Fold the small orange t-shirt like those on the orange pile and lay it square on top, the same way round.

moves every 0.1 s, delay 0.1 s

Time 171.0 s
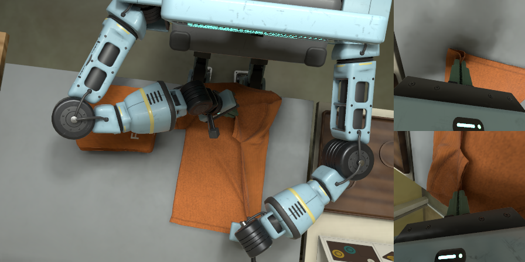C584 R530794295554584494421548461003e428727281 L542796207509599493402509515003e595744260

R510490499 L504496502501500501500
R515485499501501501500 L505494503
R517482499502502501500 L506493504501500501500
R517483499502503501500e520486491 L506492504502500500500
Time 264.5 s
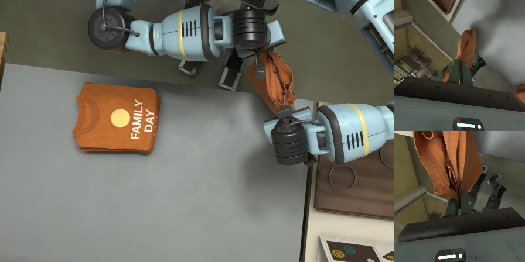C584 R547748331536593511412537471007e452716330 L561749290521586546412537471005e622694290

hold
R500500500501501500500
hold
hold
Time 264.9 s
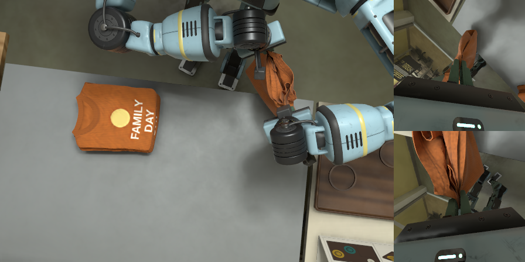C584 R547748331536593511412537472007e453716330 L561749290522586546412538472005e621694290

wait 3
B505496494
B514489483
B523482472
R495500497500500499500 B531475463
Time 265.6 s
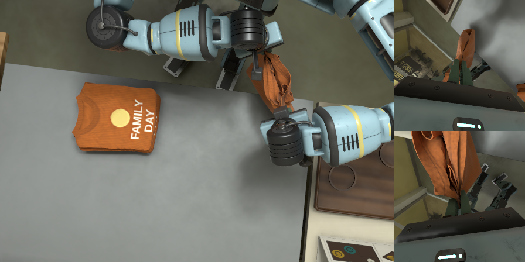C584 R544748330535593510411537474007e449716330 L557749289522586546411537474005e616694286

B537470455
B541467451
B542466449
B540466450
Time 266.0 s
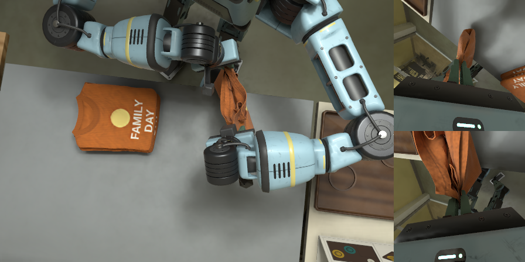C584 R517748318537593506408537486007e423716332 L524749276529586542408538486005e583694266

R500500501 B537469453
B532474461
B525480470
B516487480
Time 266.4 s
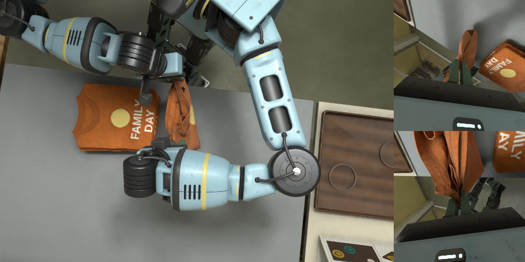C584 R486748311538593500407538499007e396717337 L487749267535586538408538499005e545694250

B506495491
L503500501500500501500
hold
hold
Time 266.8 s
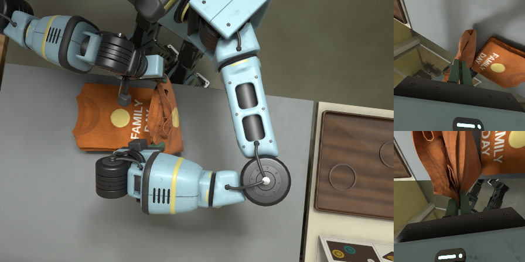C584 R479748310538593499407538502007e389717340 L478749266536586537407538502005e535694246

L498500499
hold
hold
hold
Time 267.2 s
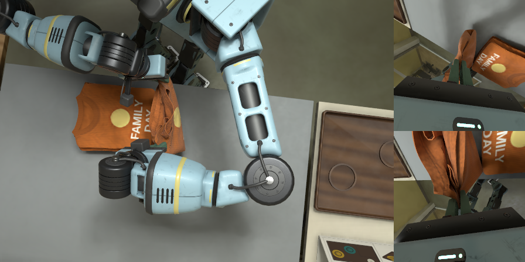C584 R479748310538593499407538502007e389717340 L479749266535586537407537502005e536694247

hold
hold
hold
hold
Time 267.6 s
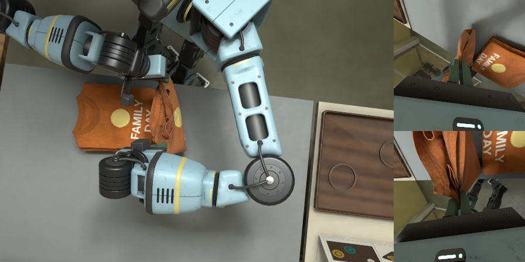C584 R479748310538593499407538502007e389717340 L479749266535586537407537502005e536694246

hold
hold
hold
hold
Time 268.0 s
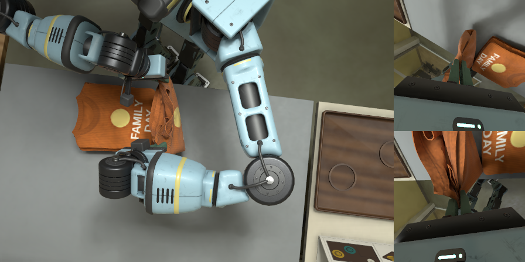C584 R479748310538593499407538502007e389717340 L479749266535586537407537502005e536694246

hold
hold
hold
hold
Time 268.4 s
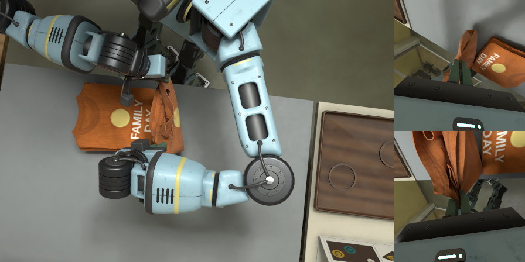C584 R479748310538593499407538502007e389717340 L479749266535586537407537502005e536694246

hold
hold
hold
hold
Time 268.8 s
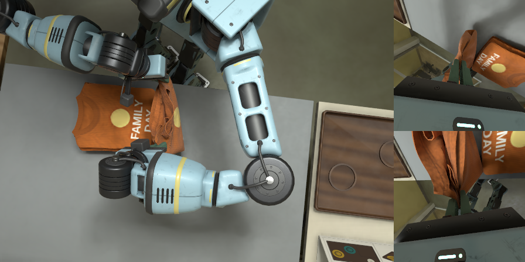C584 R479748310538593499407538502007e389717340 L479749266535586537407537502005e536694246

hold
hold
R497500500 L497500500
R494500500 L494500500
R491500501500500499500 L490500501500501499500
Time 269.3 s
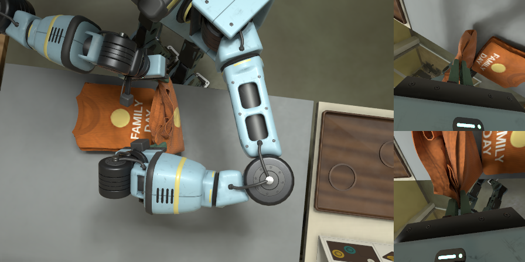C584 R479748310538593499407538502007e389717340 L479749266535586537407537502005e535694246

R488500501 L487500501
R485501501500501499500 L484501500500500498500
R483501501500501498500 L483501500
R482502500 L483502501500501499500
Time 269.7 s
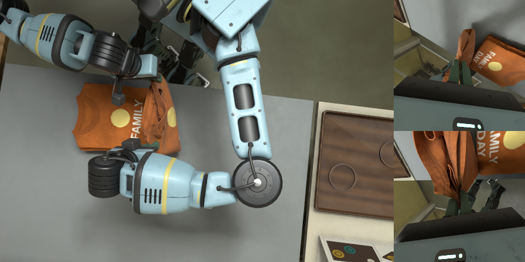C584 R474748310539592499408539502007e384717342 L473749266537585537408539502005e529694245

R483502500500500499500 L482502501500501499500
R484502501501501498500 L483502501500501498500
R484502501 L483502501
R484503501500500498500 L483503501500501498500
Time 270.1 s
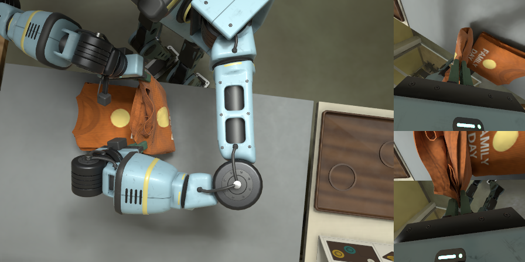C584 R466749310541591499409541503007e378719347 L465750267539584536409541503005e520695244

R484503501500500498500 L484503500500500498500
R484504501500501498500 L484504500500500497500
R485505500500501497500 L485505501500500497500
R485507501500500497500 L485507501500501497500
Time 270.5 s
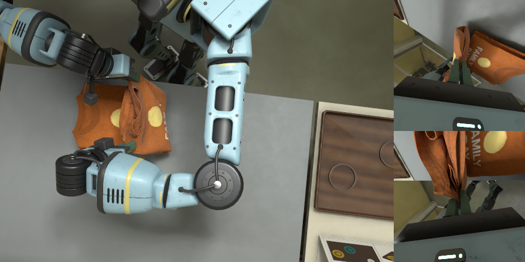C584 R459750310544590498410544503007e372721352 L458752267542583537410544503005e511696244

R484508501500500497500 L485508500500501497500
R485509501500500497500 L485509501500500497500
R486509501500501497500 L485509501500500497500e479498504
R487509501500501497500 L487509500500500498500e479493504
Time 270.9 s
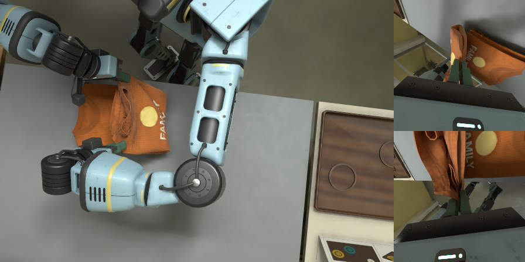C584 R452754311548588498412548503007e367725358 L451755267546581537412548504005e502698245

R489508500500500498500 L488508500500500498500e483496504
R492507500500500498500 L492507500
R495505500 L495504500500500499500
L497502500
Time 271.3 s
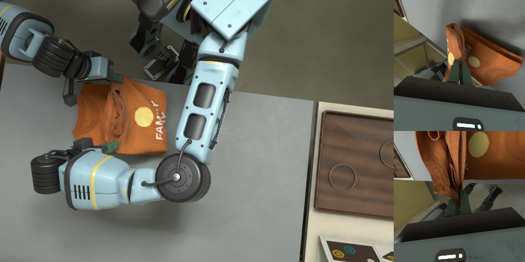C584 R448757311551586498414551504007e364728363 L447758267549579537414551504005e494696246

R499501500
R499500500
hold
hold
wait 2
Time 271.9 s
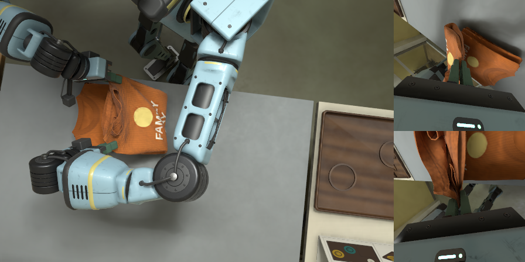C584 R447758311551586498414551504007e364728364 L446759267549579537414551504005e493697247

hold
R498501500500500499500 L499501500500501499500
R496503501 L497503500
R494505501 L494505501500500499500
R493506501500500499500 L491506501500500498500
R491508501500500498500 L490507500501500498500
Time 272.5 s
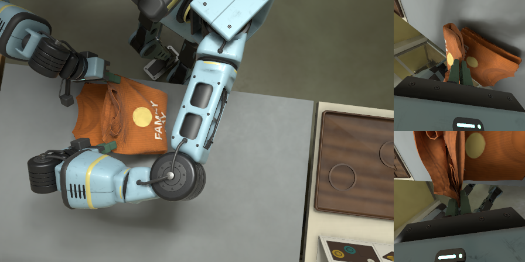C584 R445759311552586498415552504007e363729366 L444760267550579537415552504005e491698247

R489509501500500498500 L489508500
R488509500500500498500 L489509500500500499500
R489509500500500498500 L489510501500500498500
R489510501500501498500 L490510501500500498500
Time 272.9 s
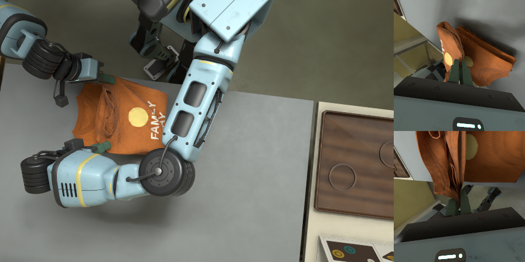C584 R441763311554584498416554503007e361731370 L440764267551577538416554504005e485700249

R490509501500500498500 L490509500500500498500
R490510501500500498500 L490510500500500498500
R490510501500500498500 L490511501500500498500
R490510500 L490510501
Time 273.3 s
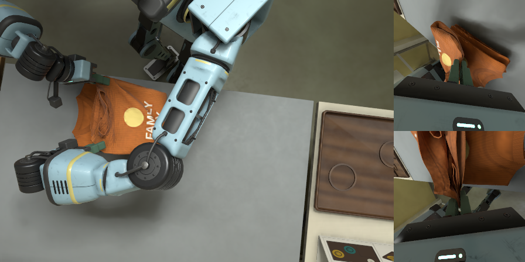C584 R436767311556582497418557503007e359734374 L435768268554575538418557504005e479704252

R490510500500500498500 L490510500500500499500
R491511501 L491511500500500498500
R491511501 L491511500
R491511500500500499500 L491511500500500498500
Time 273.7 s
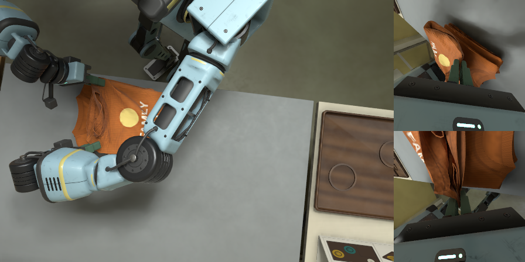C584 R432772311559581498419559503007e358736378 L431773268555574539419558504005e472707256

R491511500500500498500 L491511500
R491512500500500498500 L491511500499500499500
R491512500500500498500 L491511500499501499500
R492511501 L492511501
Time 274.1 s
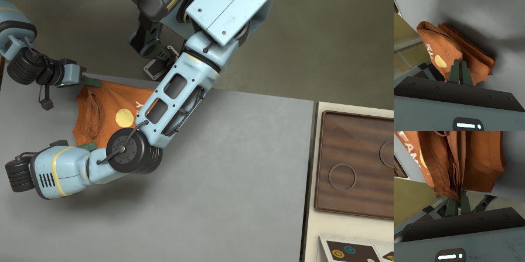C584 R428777311560580498420560503007e358738381 L427778268557573538420560504005e467711261

R494509501500501499500 L494509500500500499500
R496507500 L496507500
R497505500500500499500 L497505500500500499500
R498502500 L498503500
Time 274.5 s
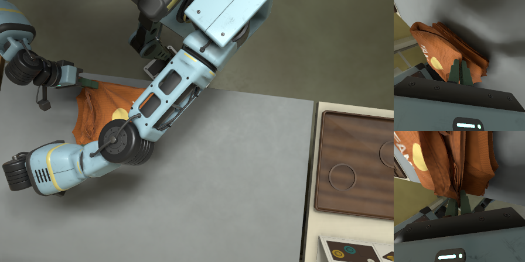C584 R425781312561579497421562504007e358739383 L424782268558572538421562504005e462715266

hold
hold
hold
L499501500
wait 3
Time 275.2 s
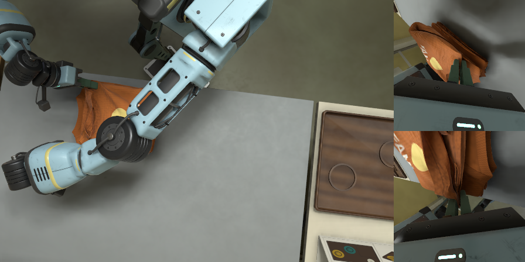C584 R425781312562578497422562503007e358740384 L424782268559571538422562504005e460715267

R500499500500500500505 L499499500500500501510
R499498500500500499514 L498498500500500501514
R497497500 L496496500
R496497500500500498508 L495495500500500501508
R493497500500500497500 L494496500
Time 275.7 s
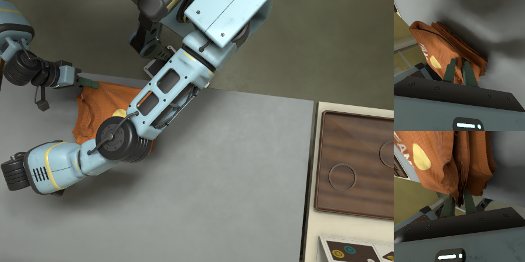C584 R424781312563578497422563503021e358740384 L423782268558572538421562504019e460715267

R491498500500500497500 L493497500500500501500
R490499500 L492498500500500502500
R490499501500500499504 L491499499499500502504
R490499501500500499500 L491499499500500502500
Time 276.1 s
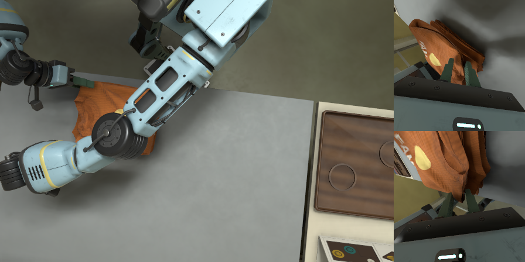C584 R420779312565576497424565503029e357739386 L420780268557573538420560504027e458714269

R490500500 L492499499500500502500
R489500500 L493500499500500503500
R489499501 L492500499500500503500
R489499501 L492499499500500504500
